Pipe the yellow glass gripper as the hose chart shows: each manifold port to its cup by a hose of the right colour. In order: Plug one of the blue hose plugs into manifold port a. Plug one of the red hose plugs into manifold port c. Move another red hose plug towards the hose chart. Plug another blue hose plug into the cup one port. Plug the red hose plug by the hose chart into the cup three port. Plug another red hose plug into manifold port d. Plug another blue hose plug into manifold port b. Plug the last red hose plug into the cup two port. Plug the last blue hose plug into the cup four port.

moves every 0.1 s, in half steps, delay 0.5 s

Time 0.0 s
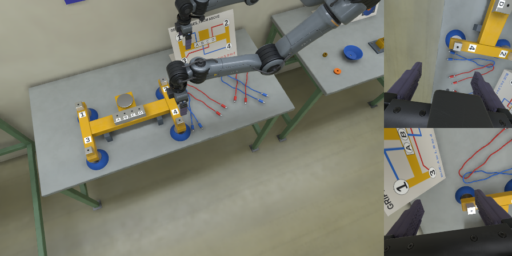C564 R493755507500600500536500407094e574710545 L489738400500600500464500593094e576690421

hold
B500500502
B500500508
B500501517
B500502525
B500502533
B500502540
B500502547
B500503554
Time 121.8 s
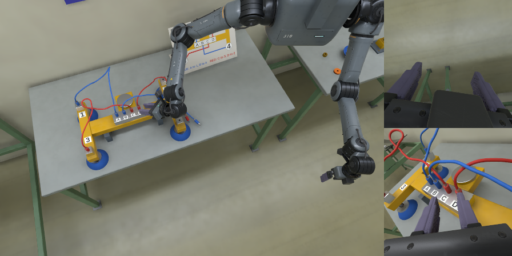C564 R442782420415546526538520590034e491724489 L668791331500600500400500499094e678743421

R595540516486490482500
R595546508485492479500
R593552501483494479500
R589558493484496477500
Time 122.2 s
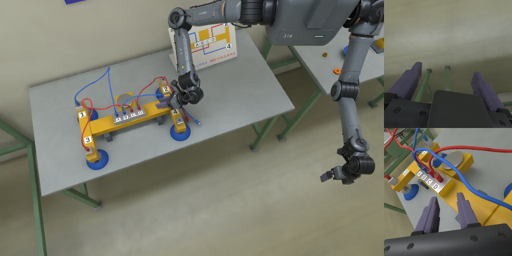C564 R462786428415552506525530592034e488713500 L668791331500600500400500499094e678743421

R582564487486500477500
R566568487487500478500
R552566485489500480500
R530560488490502483500
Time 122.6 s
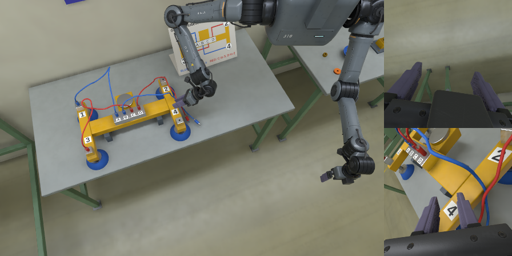C564 R483794432422562493522538590034e484707496 L668791331500600500400500499094e678743421

R517552490492502485500
R505534495
R501514498499500498500
hold
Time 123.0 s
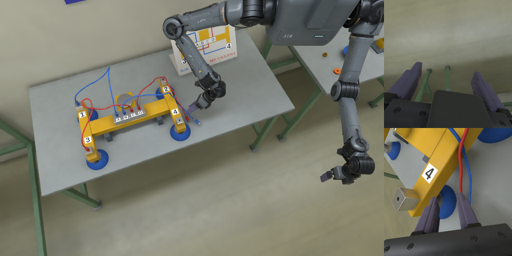C564 R501807430433573484528544585034e483711483 L668791331500600500400500499094e678743421

R499500502
hold
R500500500501500498491
R494504498500502492500
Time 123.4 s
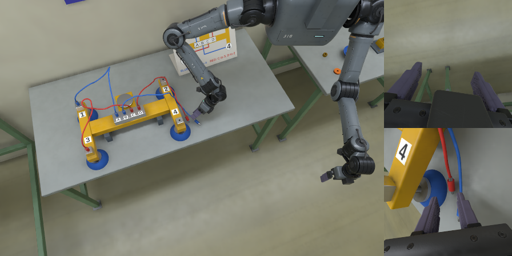C564 R505818428440577480533546582034e483713473 L668791331500600500400500499094e678743421

R485508500500506479500
R477510502499510473500
R475510501500510471500
R481510501500508477500
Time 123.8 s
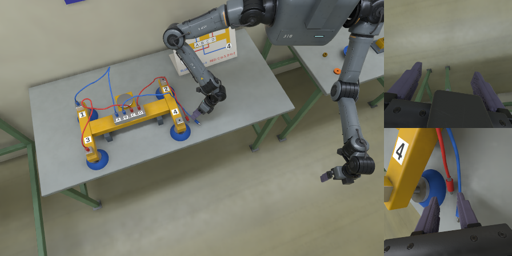C564 R505819428440578480533546582034e483713473 L668791331500600500400500499094e678743421

R485512502
R489516503
R489516503
R487516503
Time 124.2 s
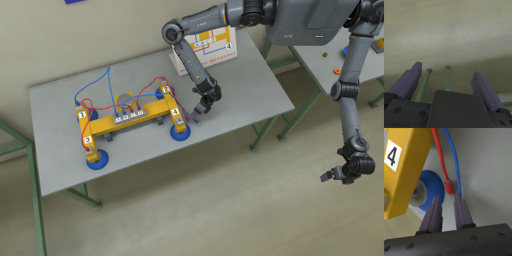C564 R502820428450585482542542580025e482709478 L668791331500600500400500499094e678743421

R487516503
R491514504
R493510502
R496506501
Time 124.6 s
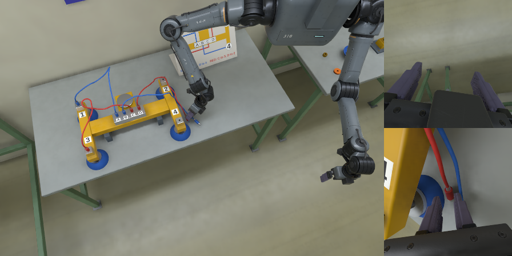C564 R499823429458590484549537579025e480706478 L668791331500600500400500499094e678743421

hold
hold
R500500500500500500475
hold
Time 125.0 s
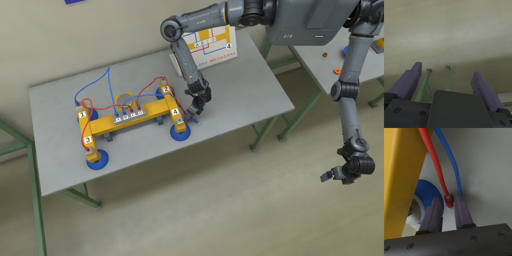C564 R496826429458589484549537579025e481707478 L668791331500600500400500499094e678743421

hold
hold
hold
hold
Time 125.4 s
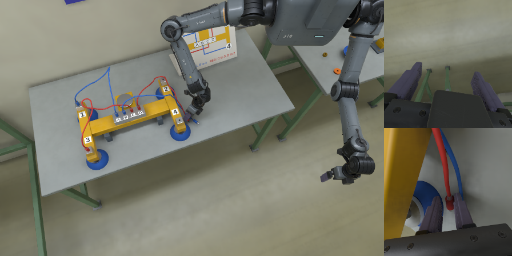C564 R495827429458589484549537579025e481707478 L668791331500600500400500499094e678743421

hold
hold
hold
R502502499e503508511
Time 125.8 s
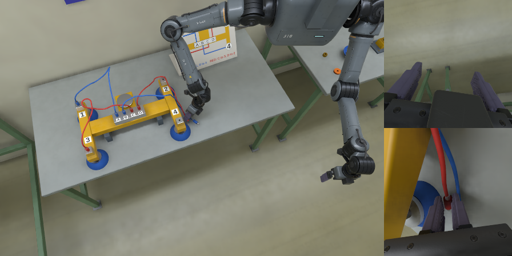C564 R495827429458589484549537579016e481707478 L668791331500600500400500499094e678743421

Re507516529
Re512520541
Re514522545
Re520526549
Re523530552
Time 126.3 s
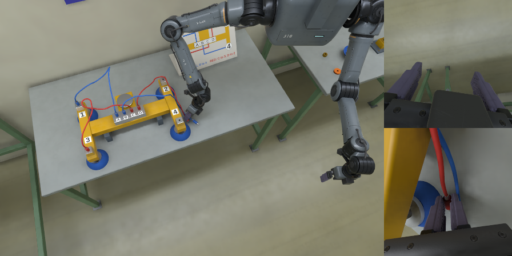C564 R495827429458589484549537579015e481707478 L668791331500600500400500499094e678743421

Re528532556
Re533534555
Re539536554
Re543536553
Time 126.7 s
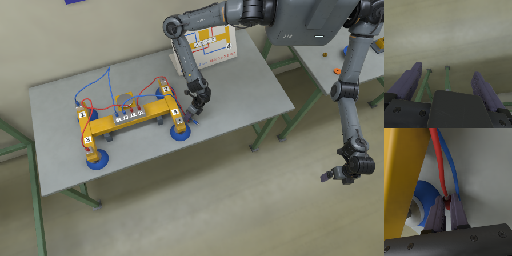C564 R496827429458589484549537579015e483711486 L668791331500600500400500499094e678743421

Re546536550
Re549536547
R499502502e555538542
Re558538539
